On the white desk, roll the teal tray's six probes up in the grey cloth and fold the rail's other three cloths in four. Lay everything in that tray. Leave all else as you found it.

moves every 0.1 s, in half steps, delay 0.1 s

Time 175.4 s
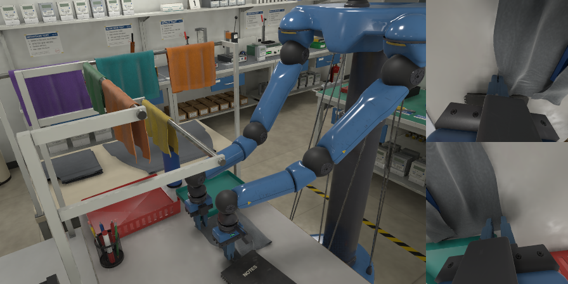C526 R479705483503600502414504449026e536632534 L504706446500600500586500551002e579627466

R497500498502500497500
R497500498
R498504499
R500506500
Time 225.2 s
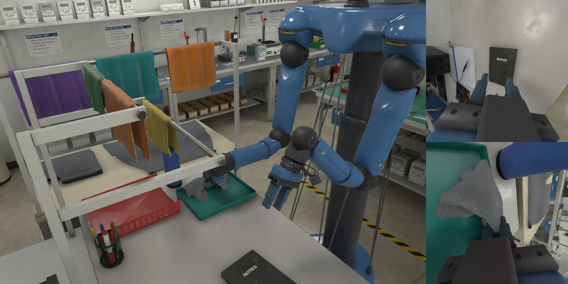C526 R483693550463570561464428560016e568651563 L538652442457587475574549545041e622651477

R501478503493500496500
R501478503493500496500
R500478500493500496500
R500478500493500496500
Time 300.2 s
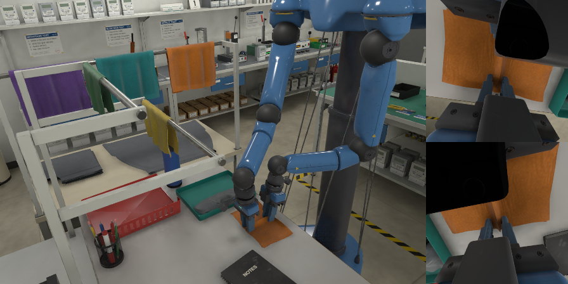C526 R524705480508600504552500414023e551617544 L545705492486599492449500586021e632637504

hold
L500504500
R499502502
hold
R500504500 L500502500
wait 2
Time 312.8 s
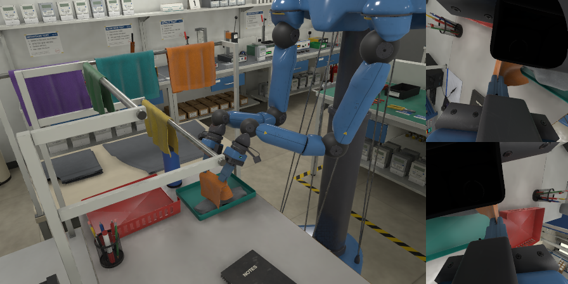C526 R482667523466581452443442442004e568637592 L499667506449580469557558558002e607634508

R463502536494520508500 L451502523495520506500
R465502532495518506500 L454502522495518506500
R467502528497516507500 L457502521495516506500
R468502525497514507500 L461502517497512507500
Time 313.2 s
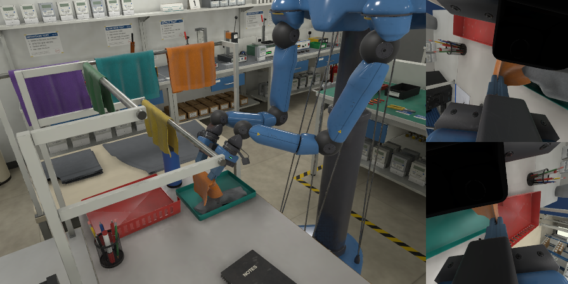C526 R474667530455577455439436453004e570637593 L488668511441576474562563547002e601632509

R472502522495510506500 L466502515497510507500
R474502517496508505500 L470504512497508505500
R475502515497506505500 L472504511496504505500
R476504513497504505500 L475504510496504505500
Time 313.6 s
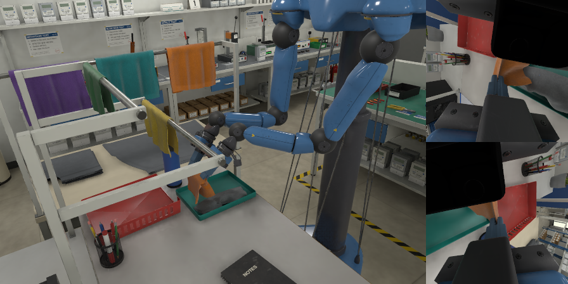C526 R468668534448573456438432460004e570637594 L481669514436573476562567541002e597631511

R479506512497504505500 L478504509497504505500
R480506510497504505500 L476504509497504505500
R480506510497504505500 L479506508
R480506508 L481508507498502504500
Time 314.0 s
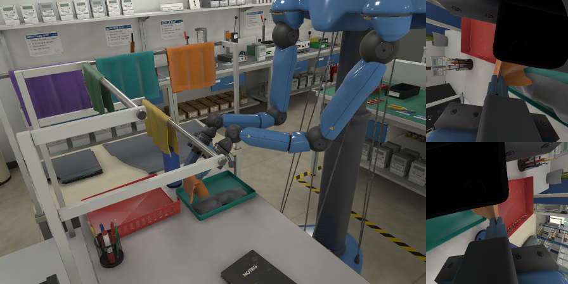C526 R463670537444570456440429462004e569637594 L475670516433570476560570537002e593629512

R483506507498502504500 L482508505498502504500
R485506504498502504500 L484508501498502504500
R488508503 L487506500498500504500
R493504501499500502500
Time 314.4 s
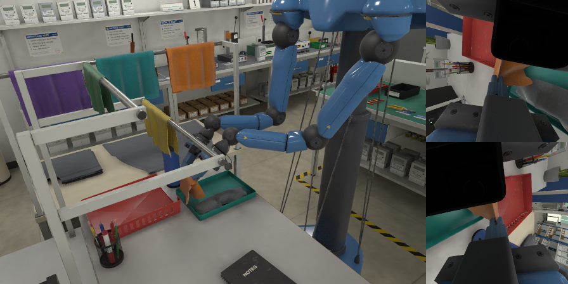C526 R459671538442569456441427464004e568637593 L471672517431568477559572536002e590628513

L498500499
hold
hold
hold
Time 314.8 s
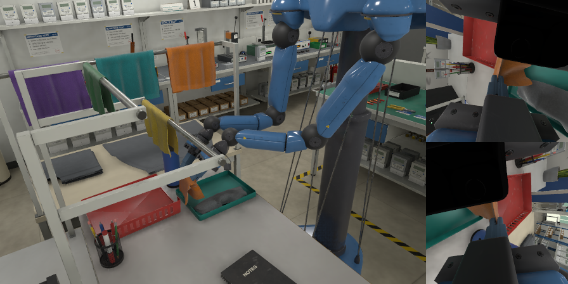C526 R458672538442568455442427464004e567637593 L471672517430568476559573536002e589627513

hold
hold
hold
hold
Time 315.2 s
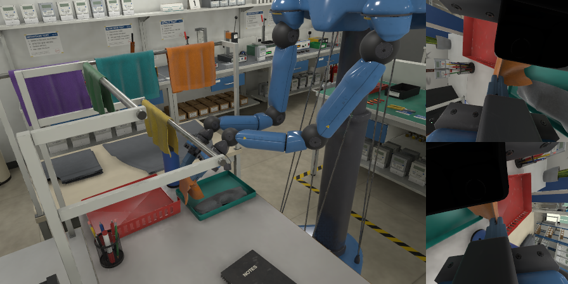C526 R458672538442568455442427464004e567637593 L471672517430568476559573536002e589627513

hold
R497504496497500507500 L498504495495500506500
R494508490490500515500 L494508488490500515500
R494510488490500517500 L494510488490500517500
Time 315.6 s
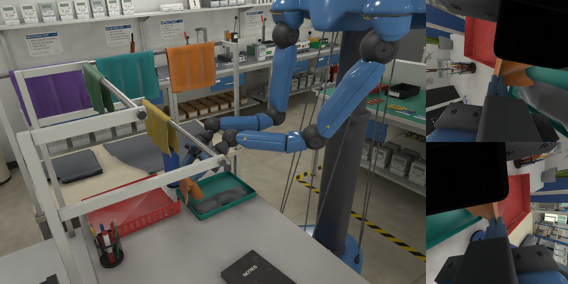C526 R458672537440565454444424466004e568637593 L470673516428565475556575534002e590627513

R495508491490500515500 L496508489490500515500
R497508492491500514500 L499508493491500514500
R498508495492502512500 L501508494492500512500
R501508498495502511500 L502508496493500510500
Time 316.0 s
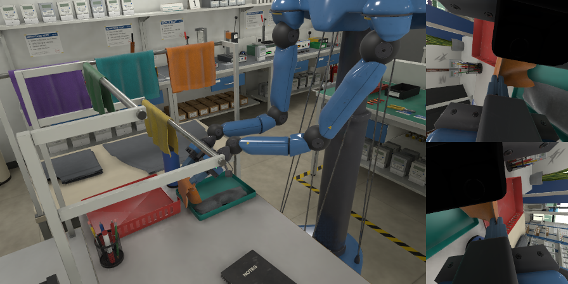C526 R457675535433555450453417471004e570637594 L470675514421555471547583528002e592628513

R500506500496500509500 L501508498494500508500
R502506501497500507500 L503506499497500507500
R505506503497500505500 L504506500
R509506504 L510506502496500503500
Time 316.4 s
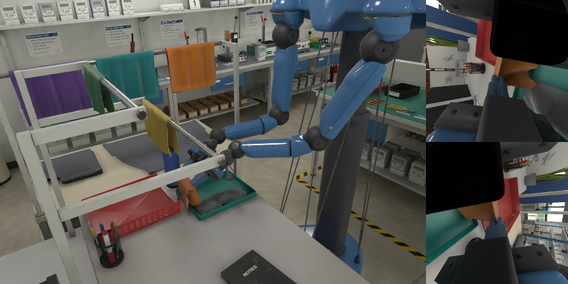C526 R457676535430549448458413474004e572637595 L470677514418549469542587525002e593629513

R510506507499500502500 L511506505
R510504507496500503500 L513504506499498502500
R513504506 L513504506499498502500
R513504506 L513504506
